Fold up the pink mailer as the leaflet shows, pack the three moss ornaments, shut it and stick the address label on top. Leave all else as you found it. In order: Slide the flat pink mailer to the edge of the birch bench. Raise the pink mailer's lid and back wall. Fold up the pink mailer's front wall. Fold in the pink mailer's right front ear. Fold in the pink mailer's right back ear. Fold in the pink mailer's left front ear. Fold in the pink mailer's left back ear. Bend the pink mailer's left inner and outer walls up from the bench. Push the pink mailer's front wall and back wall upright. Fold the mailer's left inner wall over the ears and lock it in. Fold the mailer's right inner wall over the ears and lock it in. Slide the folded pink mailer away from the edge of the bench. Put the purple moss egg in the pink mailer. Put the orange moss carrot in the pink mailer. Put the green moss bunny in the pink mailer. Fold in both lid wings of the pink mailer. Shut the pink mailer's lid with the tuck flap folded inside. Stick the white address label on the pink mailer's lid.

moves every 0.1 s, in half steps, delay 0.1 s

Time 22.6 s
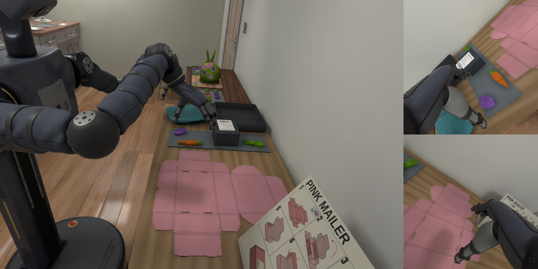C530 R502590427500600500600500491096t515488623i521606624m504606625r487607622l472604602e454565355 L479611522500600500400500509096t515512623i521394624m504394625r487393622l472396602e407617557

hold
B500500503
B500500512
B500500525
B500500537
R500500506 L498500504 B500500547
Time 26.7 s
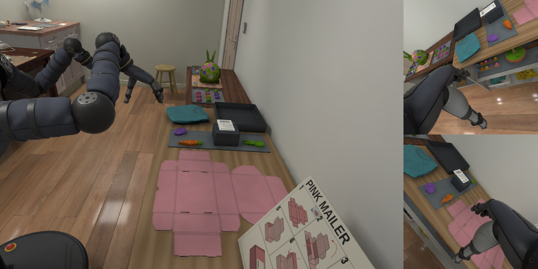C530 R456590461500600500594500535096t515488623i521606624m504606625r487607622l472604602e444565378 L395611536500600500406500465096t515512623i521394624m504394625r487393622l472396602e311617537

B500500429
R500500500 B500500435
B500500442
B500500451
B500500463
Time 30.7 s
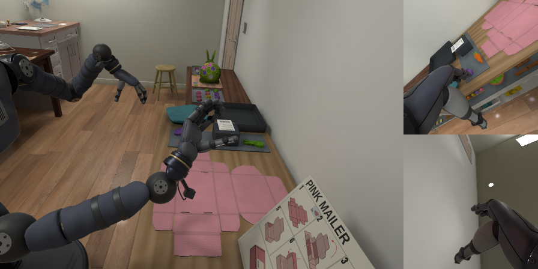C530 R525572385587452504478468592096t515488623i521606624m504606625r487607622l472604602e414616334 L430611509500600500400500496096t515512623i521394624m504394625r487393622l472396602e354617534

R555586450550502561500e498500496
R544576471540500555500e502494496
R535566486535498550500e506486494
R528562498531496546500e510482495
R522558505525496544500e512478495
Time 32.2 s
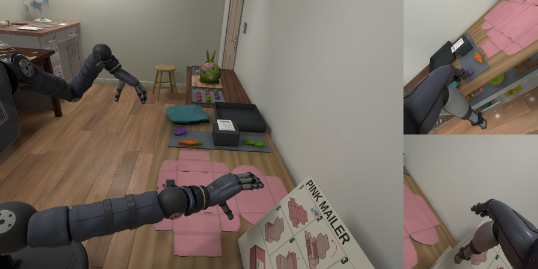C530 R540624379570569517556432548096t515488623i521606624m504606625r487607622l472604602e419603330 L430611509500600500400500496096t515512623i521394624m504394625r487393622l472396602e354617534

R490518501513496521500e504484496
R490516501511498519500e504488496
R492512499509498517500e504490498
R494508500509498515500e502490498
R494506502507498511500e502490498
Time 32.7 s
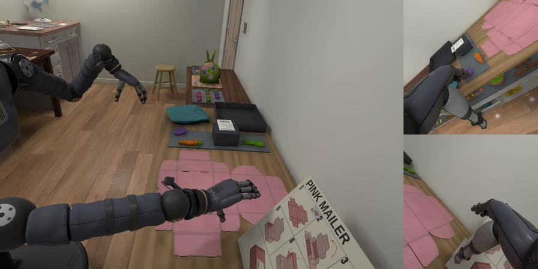C530 R537629380557578525566438543096t515488623i521606624m504606625r487607622l472604602e420600329 L430611509500600500400500496096t515512623i521394624m504394625r487393622l472396602e354617534

R494504502505498508500
R496502500504500506500
R498502500
hold
hold
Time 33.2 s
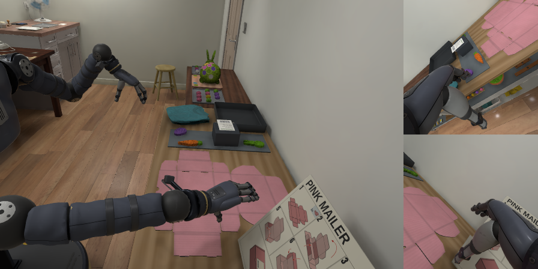C530 R535630380551581529570441541096t515488623i521606624m504606625r487607622l472604602e421598328 L430611509500600500400500496096t515512623i521394624m504394625r487393622l472396602e354617534

R500502500t500501501i500499501m500498500r500498500l500499501 L539508487500502494500t500499500i500501500m500502500r500502500l500501501e507478513
R500506498502498502500t500510501i500490501m500490500r500490500l500493504 L576516475499504490500t500496501i500502501m500501500r500506500l500504502e526478508
Rt500511501i500488501m500488500r500488500l500492504 L590518474499502488500t500485503i500508502m500505500r500507500l500504502
R500504500500500500500t500515501i500486501m500488500r500488500l501492504 L592520472499502486500t500492501i500508501m500507500l500504502
Rt500513500i500488500m500488500r500488500l501491504 L590520470499504486500t500494500m500505500r500505500l500505503
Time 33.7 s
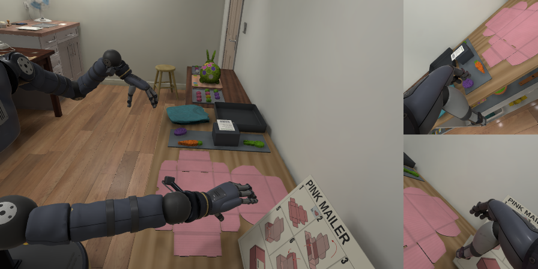C530 R536631380550581530570441541083t515498624i521595625m504596625r488596622l472597606e421599329 L447614504507600500400507498091t515504625i521399626m504397625r488399622l472400604e360615535

Rt500513500i500489500m500488500r500488500 L590518470499504486500t500499499i500506499m500508500r500505500
Rt500513500i500490500m500488500r500488500l500490502 L590518470499504486500t500498499i500503499m500505500r500505500l501505503
Rt500512500i500489500m500488500r500488500l500488501 L590520472501504484500t500495500i500504500m500508500r500505500l501508503
Rt500510500i500488500m500488500r500488500l500488500 L592520472501502484500t500495500i500506500r500505500l500503501
Rt500509500i500488500m500488500r500488500l500490500 L590518470499502486500t500494500i500506500m500508500r500509500l500505501
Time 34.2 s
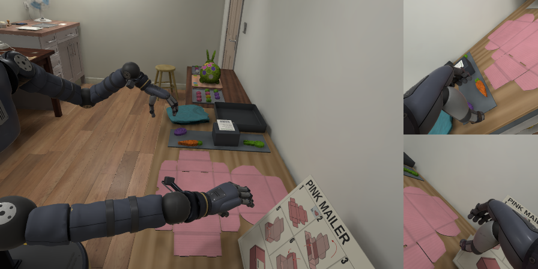C530 R535631380551581530570441541046t515517624i521578626m504578625r488578622l473582610e421599329 L472620497519598499402519502076t515498624i521408625m504407625r488406621l473410609e375620525

Rt500508500i500494500m500495500r500495500l500490500 L590518470499504486500t500495500i500505500m500505500r500505500l499503500
Rt500502500i500496500m500495500r500495500l500496500 L590520472499504486500t500492500i500505500m500508500r500508500l500503500
Rt500503500i500498500l500496500 L590520472499504486500t500495500i500506500m500505500l499500499
Rt500502499i500496499l500498500 L590520472501504486500t500492500i500509500m500508500r500509500l499502498
Rt501510498i500494499m500497499 L592518470501502484500t500496500i500505500m500505500r500505500l499503498
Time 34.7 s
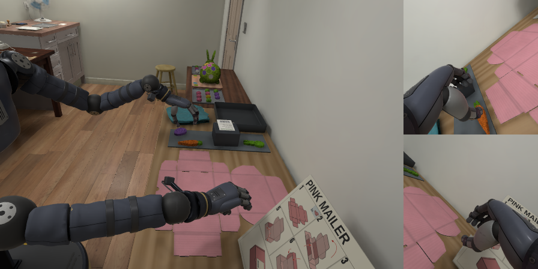C530 R535631380551581530570441541029t515524624i521568626m504568625r488568622l473572609e421599329 L497625489531595497405531505058t515489624i521417625m504417625r488417622l473418611e389622513

Rt500502500i500499500m500499500 L592518470499502484500t500492500i500508500m500508500r500508500l499501499
Rt500499501i500502501 L590520470499504486500t500491500i500505500m500505500r500505500l500490499
Ri500503500 L590520472499504486500t500493500i500508500m500508500r500508500
Ri500502500 L590520472499504486500t500492500i500505500m500505500r500505500
L584518472501502486500t500497500i500505500m500505500r500505500
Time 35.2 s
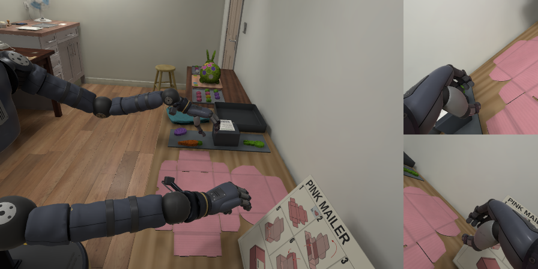C530 R535631380551581530570441541025t515527625i521567625m504567625r488568622l472570610e421599329 L523630482542591496410542508037t515479624i521428625m504427625r488427622l472410609e403617499

L551510483t500497500i500504500m500504500r500504500
L516502493500500496500t500498500i500502500m500501500
L500500500t501488497i500506499m500503499
Lt500498500i500501500m500501500l500507500
Lt500491498i500506499m500504499l500515500
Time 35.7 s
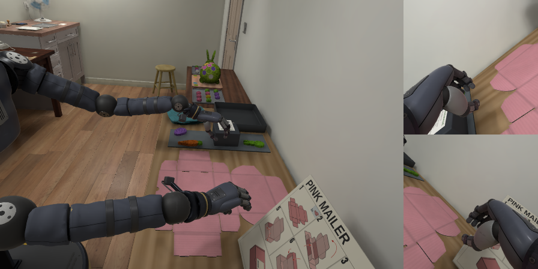C530 R535631380551581530570441541026t515526625i521567625m504567625r488568622l472570610e421599329 L532632479547588496412547509023t516470623i521434625m504432625r488432622l473410609e410612490

R500510500e500510500 L500510500t499502500i500501500m500501500l500505500e500512500
R500526500e500526500 L500526500t499504501i500498500m500500501l500512500e500528500
R500542500e500540502 L500540500i500496501m500499501e500540500
R502548500e500546504 L502546500l500508500e500542500
R500546500e500546504 L500548500l500503499e500542500
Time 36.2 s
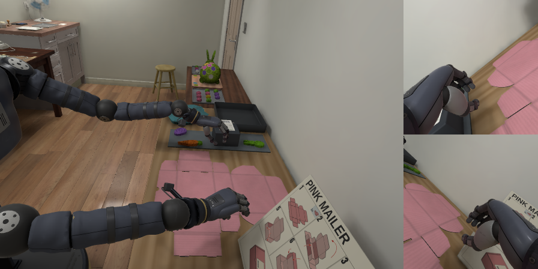C530 R535638380550581530570441541026t515526625i521567625m504567625r488568622l472570610e421604329 L532639479547588496412547509025t515473624i521433625m504433626r488432622l473428610e410617490

R500538500e500538500 L500538500e500540500
R500524500e502526494 L498524500l500501500e502532502
hold
hold
R498498500
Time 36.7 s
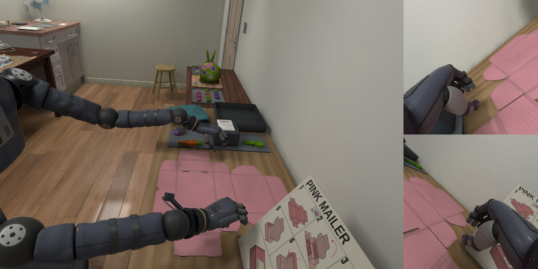C530 R536645380551581530570441541026t515526625i521567625m504567625r488568622l472570610e421613329 L532646479547588496412547509026t515474624i521433626m504433626r488432622l473430609e410626491

hold
hold
R500528502 L502528500
R500554502 L502552500
R500556500 L502554500
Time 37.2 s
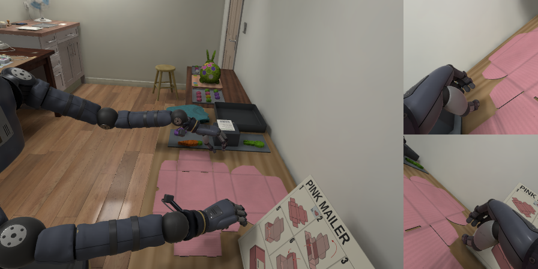C530 R535649380550581530570441541026t515526625i521567625m504567625r488568622l473570610e421614330 L532650479547588496412547509026t515474624i521433626m504433626r488432622l473430609e410626490

R498538498 L498538500
R484518497 L482520497
R468502494 L466504494
R460502493 L460502495
R460500495t500498500 L462502495
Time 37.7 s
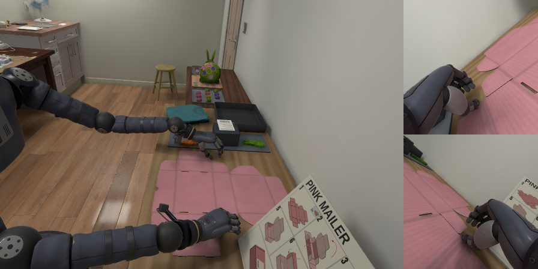C530 R531656379551581530570441541024t515528624i521567625m504567625r488568622l472570610e418620329 L528657478547588496412547509024t515472624i521433626m504433626r488432622l473430609e406632491

R464500498t500497500e496450446 L466502496t501503501
R468500502e509428458 L470502496
R468500498t500497500e510418471 L470502496t501504501
R464502492e506420476 L466502494
R461504489t500499500e501436480 L462502493t500505500
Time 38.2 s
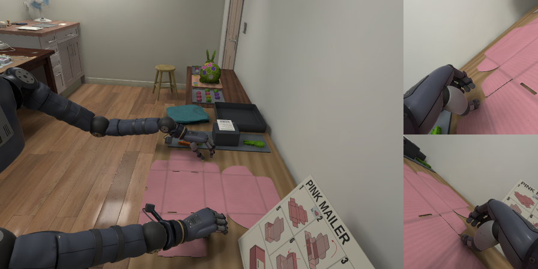C530 R522656378551581530570441541026t515526624i521567625m504567625r488568622l472570610e417605316 L519656477547588496412547509024t515472624i521433626m504433626r488432622l473430609e398640495

R458504491 L460502495
R458504493 L460502495
R460504493 L462502493t499505501
R460502495 L462502493
R460502495t500497501 L462502493
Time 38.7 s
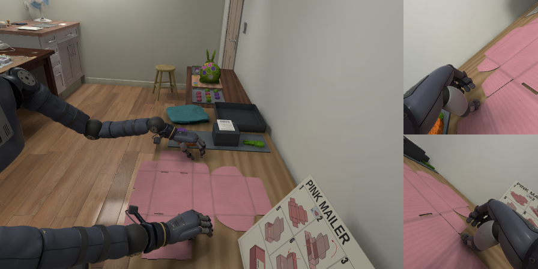C530 R510656376551581530570441541025t515528624i521567625m504567625r488568622l472570610e416592309 L508656475547588496412547509026t515474624i521433626m504433626r488432622l473430609e390646498

R462502495500500500500 L462504495
R462502495 L462504495
R460502495t500496501 L460504493
R460502495 L460504493
R468502496 L468504494
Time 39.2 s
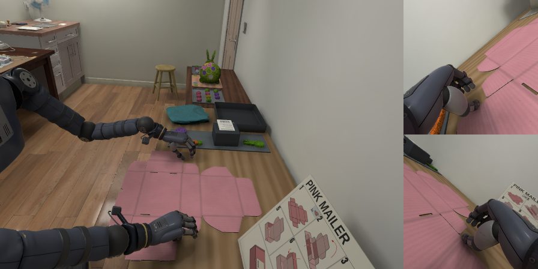C530 R499656374551581530570441540025t515527624i521567625m504567625r488568622l473570610e412587304 L497656473547588496412547509026t515473624i521433626m504433626r488432622l473430609e382651500

R484502497 L484502497
Rt499496501
hold
Rt499496501 L502504500
R504494500502500502500 L502492500500502500500
R510468501504502504500 L504466498
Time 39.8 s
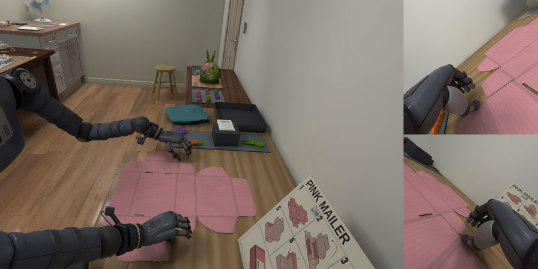C530 R496656374551581530570441541025t515527625i521567625m504567625r488568622l473570610e410586301 L494656472547588496412547509026t515474624i521433626m504433626r488432622l473430609e378652501

R514450497507504509500t500496500i500501500m500502500r500502500l500501500 L491448489500508502500t500501500
R514458495515508517500t500500499 L454460473504518506500t500497500
R513474491520510523500i500502500m500502500r500502500l500502500 L424480461507526511500
R513484491522510526500 L415492456507528513500
R513488491524510526500i500502500m500502500r500501500l500502500 L413494456505530512500
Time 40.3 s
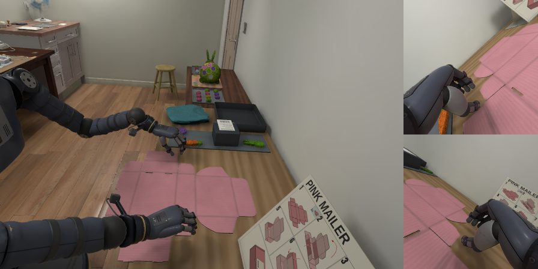C530 R499647373542583536579447530030t515523625i521568625m504569625r488570622l472571610e410580301 L485648467542590493412542521028t515475625i521433626m504433626r488432622l473430609e378649507

R513490491524510526500r500501500 L413496454505530512500
R511492491522510526500t500498500i500502500m500502500r500502500l500502500 L413496456505530512500
R511492491522510526500 L413500456505530512500
R511494491522510526500t500498500i500502500m500502500r500502500l500502500 L413506456505530512500
R511494491522510526500 L413512456507530513500
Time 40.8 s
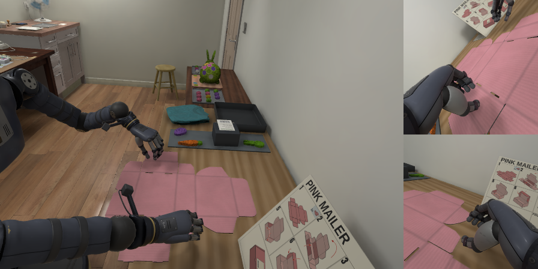C530 R502645371525582552593464512034t515523624i521571625m504571625r488571622l472574610e410579301 L460647454529595488417531547027t515474625i521433626m504433626r488432622l473430609e371646515

R511494491520512525500t500498500i500502500m500502500r500502500l500502500 L415518458507530513500
R511494489520512525500e504500504 L415520458505530512500
R511494491522510524500t501498500i500502500m500502500r500502500l500502500e502512500 L415520458505530512500
R511496489522510526500e502514500 L415522458507528513500
R511494491522510526500t500498500i500502500m500502500r500502500l500502500e502516500 L428518465505524510500
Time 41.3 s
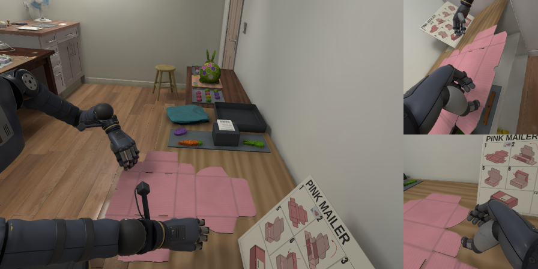C530 R504643369512574566599487497038t515521624i521574625m504574625r487574622l472576610e411579302 L436652442515598488431519570027t515474625i521433626m504433626r488432622l473430609e366645519

R511494491522512526500t500498500e502518500 L461510483502514506500
R511494491522512526500t500498500m500502500r500502500l500502500
R511496491522510526500i500501500m500501500
R511496491522510526500t500498500i500502500m500502500r500502500l500502500e506522504
R511494491522510524500m500501500e502524502
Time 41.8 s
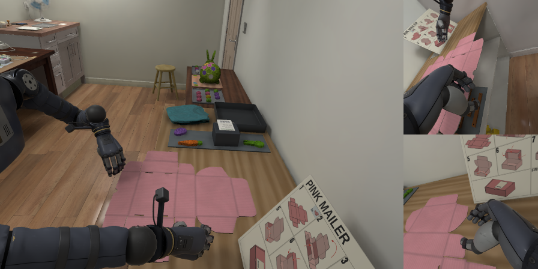C530 R507641367502560580598514487043t515518624i521576625m504576626r487576622l472578610e412583303 L426654438509599489439514578027t515474625i521433626m504433626r488432622l473430609e365645519

R509496491522510524500t500497500i500502500m500502500r500502500l500502500e504524502
R509496491522510526500t500498500e504524506 Le500504500
R509496491522510526500t500498500i500502500m500502500r500502500l500502500e507524509
R509494491522512526500e507520509
R507496492522510526500t500498500i500502500m500502500r500502500l500502500e507522511
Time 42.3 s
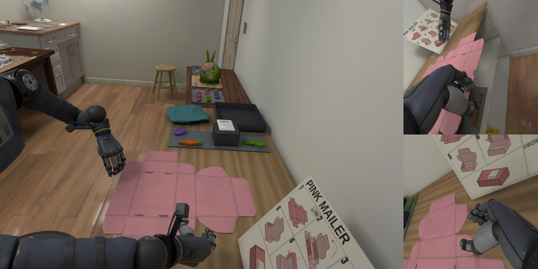C530 R509639365498541591590541484048t515515624i521578625m504578626r487579622l472581610e413590305 L426654438509599489439514578027t515474625i521433626m504433626r488432622l473430609e365645519

R509496493522510526500e503526510
R509496493522510526500t500498500i500502500m500502500r500502500l500502500e507524513
R509496493522510526500e507522515
R509496493522510524500t500498500i500502500r500502500l501502500e509522517
R507496492522510524500m500501500e507522515
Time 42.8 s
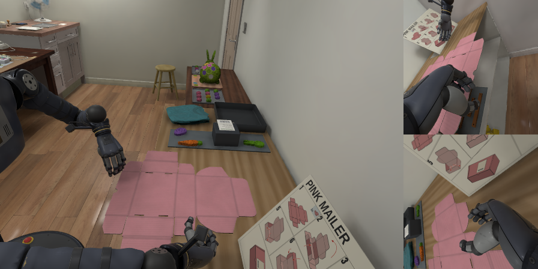C530 R512637363500520598575565487053t515513624i521581625m504581626r487581622l472584610e414596308 L426654438509599489439514578027t515474625i521433626m504433626r488432622l473430609e365646519

R507496492522512526500t500498500i500502500m500502500r500502500e507520513
R507496492522512526500e509520515
R509494493522510526500t500498500i500502500m500502500r500502500l500502500e509516521
R507496492522510526500e507518518
R504498496519508521500e507516516
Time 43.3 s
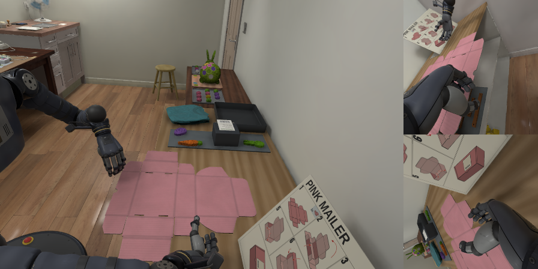C530 R514635360508500600555583496057t515511624i521583625m504583626r487583622l473585610e416601312 L426654438509599489439514578027t515474625i521433626m504433626r488432622l473430609e365645519

R502498496511504511500
hold
hold
R500500502 Lt500500499
Lt509495500i501491501m500497501
